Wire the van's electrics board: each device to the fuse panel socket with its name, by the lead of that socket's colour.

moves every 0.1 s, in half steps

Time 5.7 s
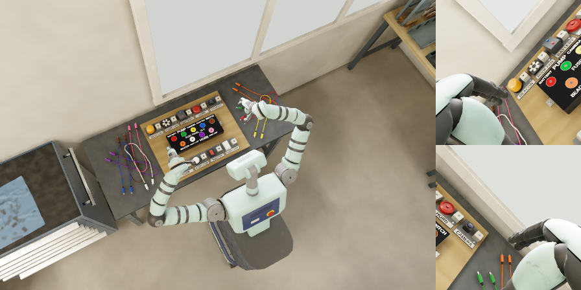C570 R567889439500600500455500589081t513490603i518589604m503590605e645879419 L476903374500600500545500411081t513510603i518411604m503410605e460899297

R501498499 L501496499
Lm500501500
Li498500500m500516499
R504496498 Li497500500m500537488
L504496498i496500500m501547468
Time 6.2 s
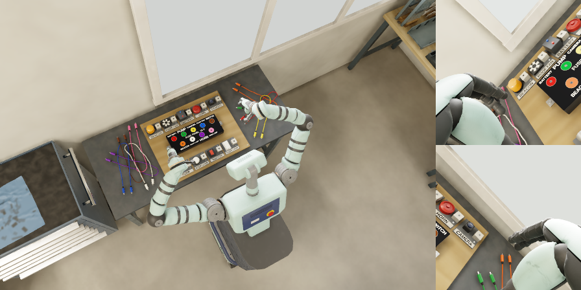C570 R567889439500600500455500589081t513490603i518589604m503590605e645879419 L476903374500600500545500411073t513510603i516411604m503439599e460899297

Li497500500m502535463
Lm501515473
hold
Lm500501494
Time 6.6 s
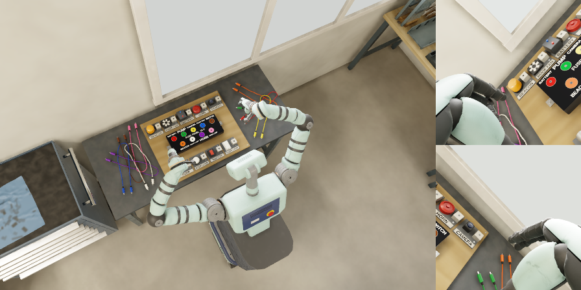C570 R567889439500600500455500589081t513490603i518589604m503590605e645879419 L476903374500600500545500411061t513510603i513412604m505463566e460899297

hold
Rm500499500
Ri498500500m500484499
Ri496500500m500463488
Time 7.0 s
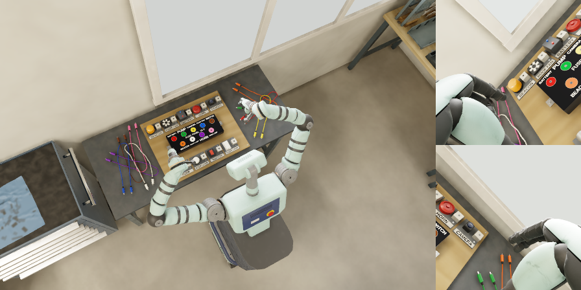C570 R567889439500600500455500589081t513490603i517589604m503579605e645879419 L476903374500600500545500411060t513511603i513412604m505464563e460899297

Ri496500500m501453468
Ri497500500m502465463
hold
hold
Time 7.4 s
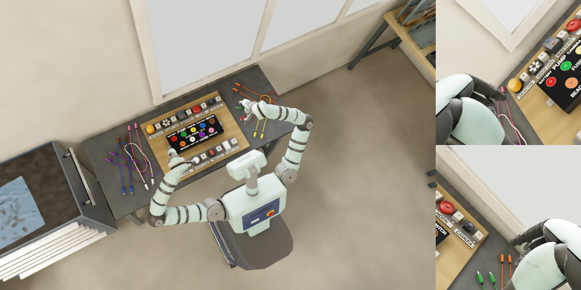C570 R567889439500600500455500589061t513490603i513589604m505537568e645879419 L476903374500600500545500411060t513511603i513412604m505464563e460899297

Rm500499494
Rm500500496
R503492497 L503492497
R504480496501500501500e501484493 L504480496501500501500e500486500
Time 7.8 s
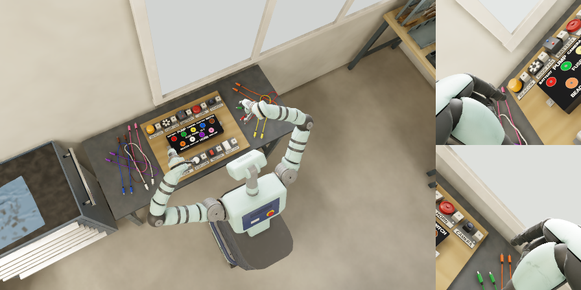C570 R567888439500600500455500589061t513489603i513589604m505536563e644878418 L476902374500600500545500411060t513511603i513412604m505464563e460899297

R504466493m500500499e505466488 L505466494e503470494
R507454490e506452484 L505456491e507452490
R507450493501500501500e503448484 L505450491e508448491
R503444497e498446482 L504442496501500501500e507446498
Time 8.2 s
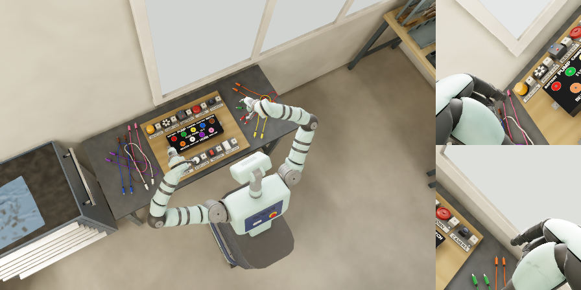C570 R568878437499600501455499589061t513489603i513589604m505536562e646868414 L477891372500600501545501411060t513511603i513412604m505464563e461890295

R501452501e498450485 L504450501e507448498
R501460501e501454487 L501460501e505452494
R501460501e501454487 L500460500e507452493
R501458499e499454489 L503456500e508450494
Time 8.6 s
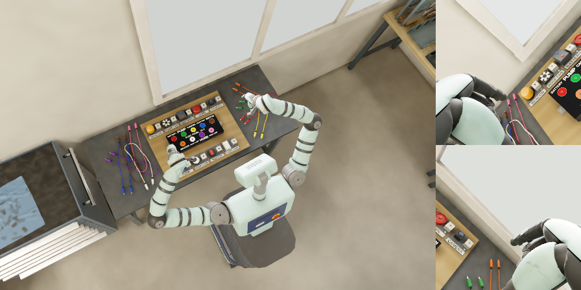C570 R567868437499600501455499589061t513489603i513589604m505536562e647857410 L477882373499600501545501411060t513511603i513412604m505464563e463879293

R503458497e499456489 L504456498e507452495
R503460500e499458489 L501460499e505456494
R501464501e500460492 L501464499e504458496
R501460501e498456490 L501460501500500500500e506454497
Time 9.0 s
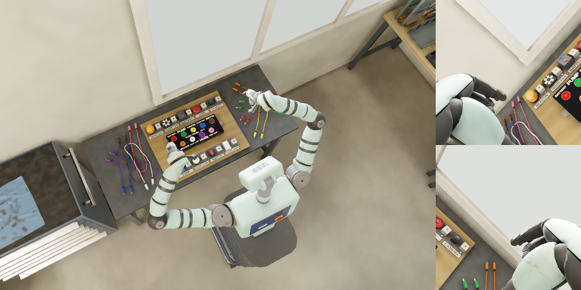C570 R567860437499600501455499589061t513489603i513589604m505536562e647847407 L477873373499600501545501411060t513511603i513412604m505464563e464869292

R501460501e497454489 L501458501e506452497
R503460500e497456489 L503458500e506456500
R503462500500500500500e495460490 L503462500500500500500e506458500
R501464501e495462493 L501464501e504462501
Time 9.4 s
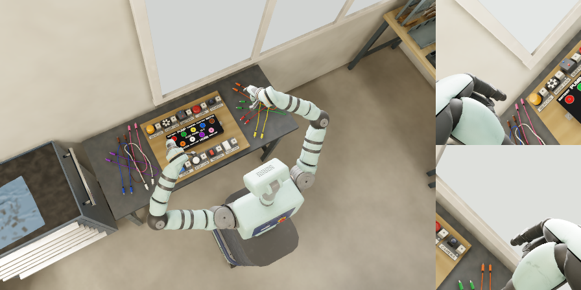C570 R567851438500600501455499589061t513489603i513589604m505536562e647837404 L477865373500600501545501411060t513511603i513412604m505464563e465858291

R501464501e495460490 L501462501500500500500e503460503
R501464501e495460490 L501462501e504460501
R501470501500500500500e495464493 L500468500500500500500e503466500
R501482501e497470497 L501480501e500472500
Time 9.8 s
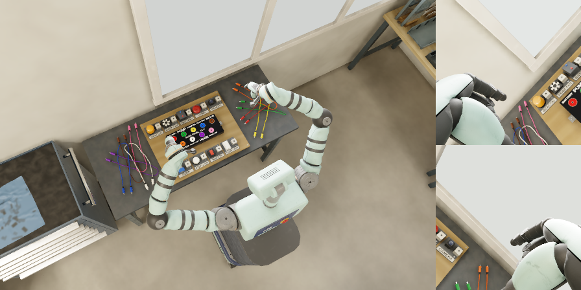C570 R567845438500600500455500589061t513489603i513589604m505536562e646828402 L476858374500600500545500411060t513511603i513412604m505464563e466850290

R500492503 L501492501
L501498501500500500500
hold
R501494499500500500500
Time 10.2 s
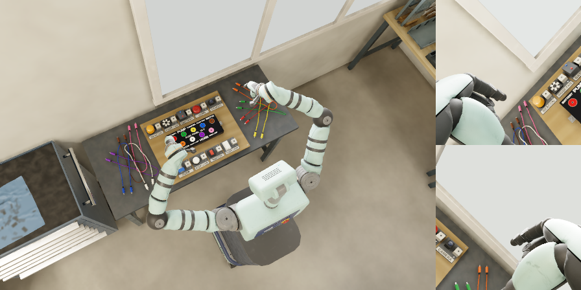C570 R567845439500600500455500589061t513489603i513589604m505536562e646826402 L476858374500600500545500411060t513511603i513412604m505464563e466848290

hold
R507496495t500502501i500498501
R520504496t500507501i500493501
R538516500t500512501i500489501
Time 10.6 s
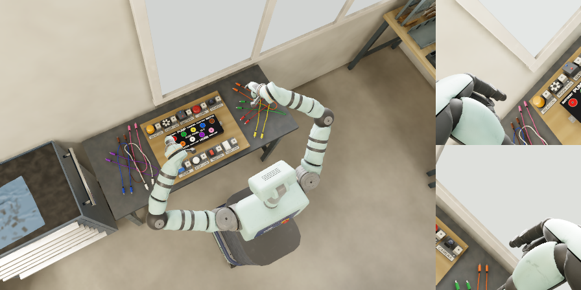C570 R569846439500600500455500589055t513493604i513583606m505536562e648826402 L476858374500600500545500411060t513511603i513412604m505464563e466848290

R562532503500502500500t500512501i500488501
R582548502499504499500i500492499
R594554501501510496500t500506499i500492499
R596554501503518494500t500503498i500490499
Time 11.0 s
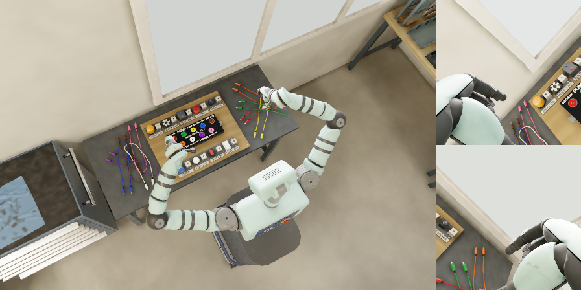C570 R584856439501600501458500591038t513504605i513572605m505536562e664832402 L476858374500600500545500411060t513511603i513412604m505464563e466848290

R595554500502522491500t500507499i500488500
R594556501502522491500t500510500i500488500
R594556501502522491500t500511500i500491500
R595556502501522490500t500511500i500495500
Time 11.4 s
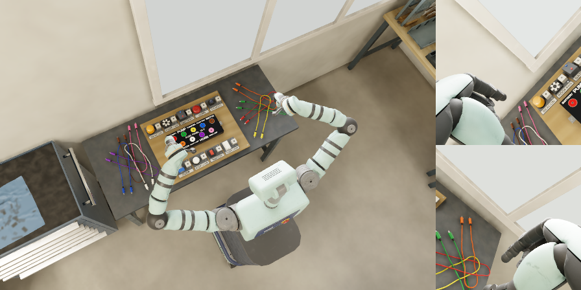C570 R608871440508600503476499597019t513515605i513558605m505536562e680839398 L476858374500600500545500411060t513511603i513412604m505464563e466848290

R595556502500522492500t500507500i500499500
R594556501500524492500t500508498i501489497m500500499
R594556501501524490500t499500500i500499500m500501500
R592556503501522490500t500503500i500498500m500500501
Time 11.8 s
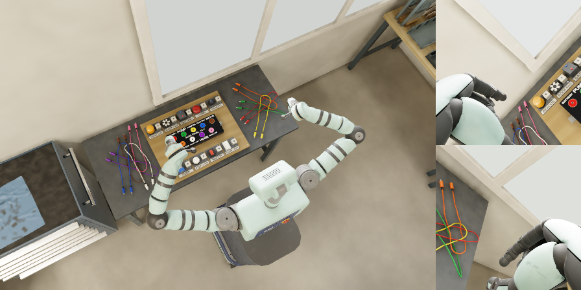C570 R629884440514599501494500600011t513522604i514553604m505537562e693848391 L477858374500600500545500411060t513511603i513412604m505464563e466848290

R594556501501522490500t502517495i502487495m500500499
R594556501500522492500t500501500i499501500m500500501
R592556503498522490500i499506502
R592556503498522490500t499492502i498510503m500500501
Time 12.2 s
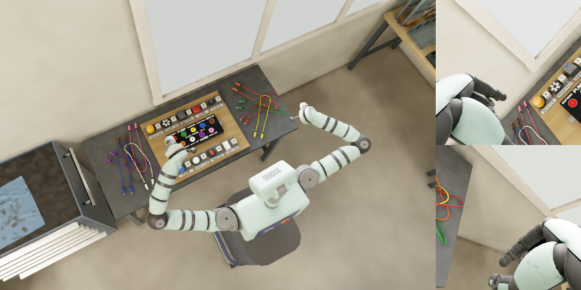C570 R650898441521598497510501599007t513525604i513553605m505537563e703856382 L477858374500600500545500411060t513511603i513412604m505464563e466848290

R587550503500520492500
R577544502500518492500
R557534500500514494500
R538522500500508497500e511514485
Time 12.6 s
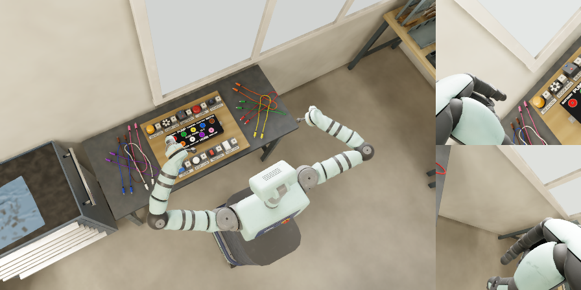C570 R665907441525597494522501597011t513523604i513555605m505537563e708860375 L477858374500600500545500411060t513511603i513412604m505464563e466848290

R518508498
R506500497
hold
hold
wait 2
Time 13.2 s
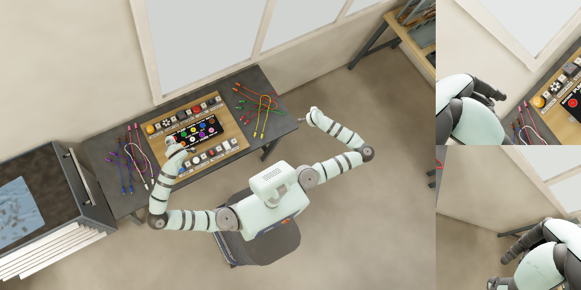C570 R667908441525597494523500597011t513523604i513555605m505537563e708861373 L477858374500600500545500411060t513511603i513412604m505464563e466848290

R500494497
R500492497
hold
hold
hold
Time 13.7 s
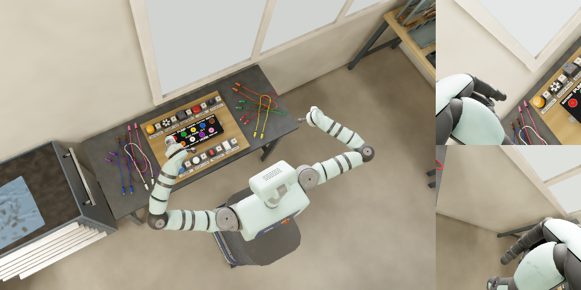C570 R667908441525597494523500597011t513523604i513555605m505537563e708861373 L477858374500600500545500411060t513511603i513412604m505464563e466848290

B506504503
B516510507
B524514511
B523514510
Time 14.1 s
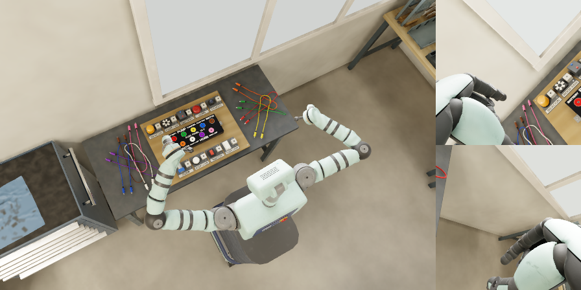C570 R659908446524597495521500598011t513523604i513555605m505537563e701861379 L471857375499600500547501412060t513511603i513412604m505464563e461848292

B513508506
hold
hold
hold
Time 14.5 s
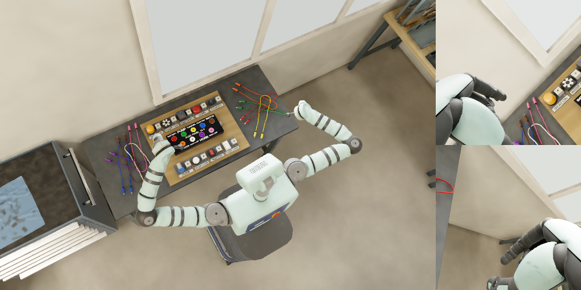C570 R652908449525597495520500598011t513523604i513555605m505537563e697862381 L464858376500600500548500412060t513511603i513412604m505464563e457848291

hold
hold
hold
hold
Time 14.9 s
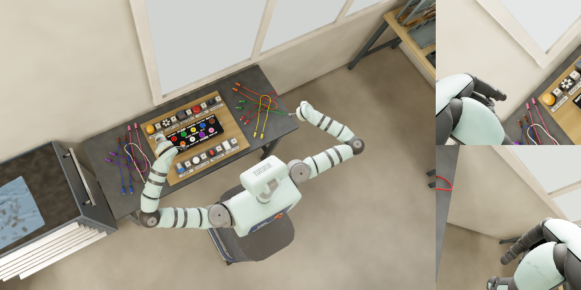C570 R653908449525597494520501598011t513523604i513555605m505537563e697861383 L465858377500600500548500412060t513511603i513412604m505464563e458848292

hold
hold
L495510487499496504500t500498501i500502501
R500498500 L478532485496488507500t500493501i500507501
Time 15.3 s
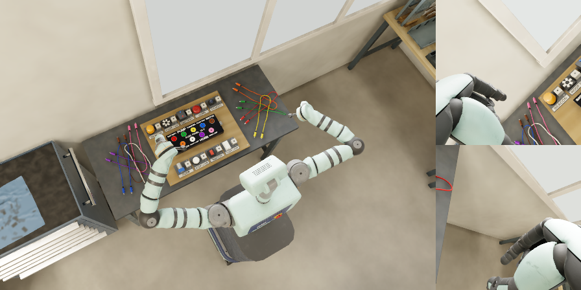C570 R654908449525597495520500598011t513523604i513555605m505537563e697861382 L465859375499600500549500413060t513510603i513412604m505464563e457849291

L459554479492478512500t500488501i500512501
L449570470488470516500t500488501i500512500
L444578463484466518500i499512500
L444582460484464518500t500494499i499512500
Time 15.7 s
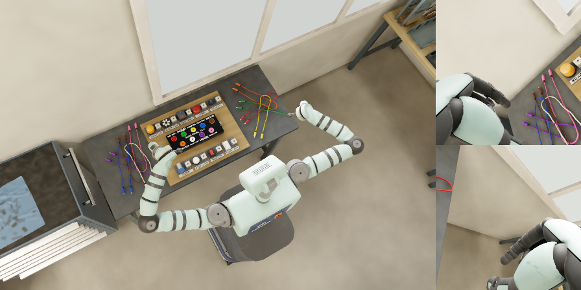C570 R653908449525597494520500598011t513523604i513555605m505537563e697861382 L454874369489599490566500425039t513497606i513427605m505464563e457852286

L444582463481464518500t500497498i500512500
L443580465480464517500t500493499i500512500
L442582466480464517500t500490500i500505500
L442584466479464514500t500489500i500505500
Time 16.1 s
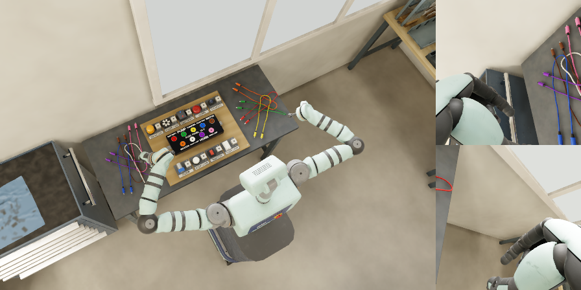C570 R653908449525597495520500598011t513523604i513555605m505537563e697861382 L441893361482594471584500446025t513490605i513440605m505464563e455856287

L442584466478464512500t500489500i500504500
L440584465476464511500t500496500i500502500
L442584466476464508500t501490498i502514497m500500498
L442584466476466508500t500499500i500502500m500500499
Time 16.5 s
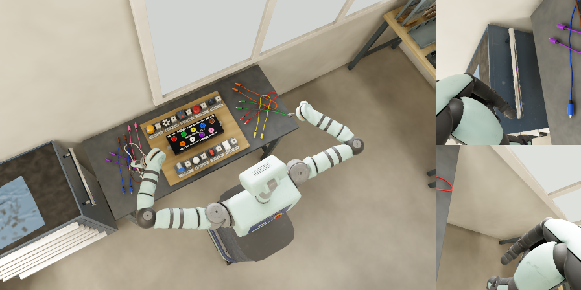C570 R653908449525597495520500598011t513523604i513555605m505537563e697861382 L427912353486586451596499471013t513480604i513445605m505464562e453862294

L448590469475466507500t500496499i500503499
L453596474475464504500t501484495i502513495m500500499
L461600481475464501500t499499500i499497500m500500501
L471602484476466500500
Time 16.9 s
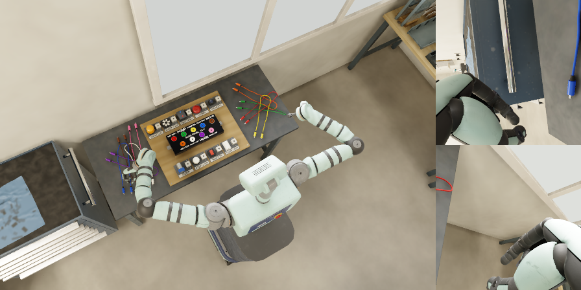C570 R653908449525597495520500598011t513523604i513555605m505537563e697861382 L417933347499574433600500499000t514470602i515455602m505464561e452872307

L483596490482470499500i498490503
L491584495486478501500
L497564497492486500500
L500542500497494500500
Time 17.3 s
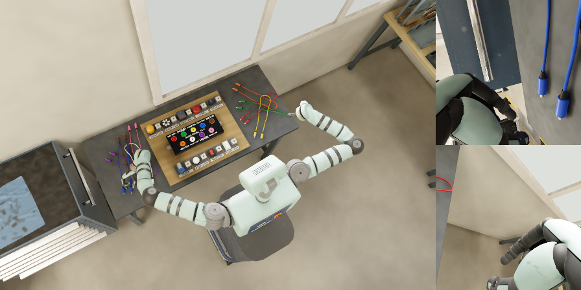C570 R653908449525597495520500598011t513523604i513555605m505537563e697861382 L414952345512565425599501517010t512477604i513445605m505464563e454886320

L503520500
hold
hold
hold
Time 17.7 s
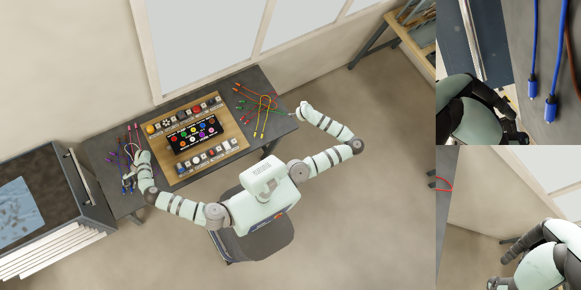C570 R653908449525597495520500598011t513523604i513555605m505537563e697861382 L414954346513565425599501517010t512477604i513445605m505464563e455888321

hold
hold
L501494499
hold
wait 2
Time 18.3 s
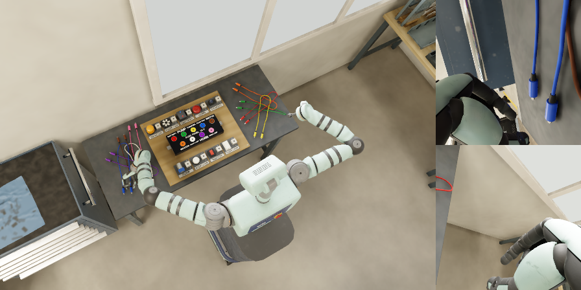C570 R653908449525597495520500598011t513523604i513555605m505537563e697861382 L415954346513565425599501517010t512477604i513445605m505464563e455888321

L500508500501498499500
L500520503504496498500
L500534503506494500500
L500542503507494501500
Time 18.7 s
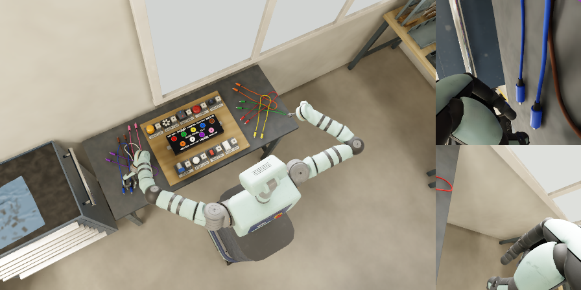C570 R653908449525597495520500598011t513523604i513555605m505537563e697861382 L414960347516567428598499521010t512477604i513445605m505464563e456891323

L500536500504496501500
L501526499
L501514499
L501506499
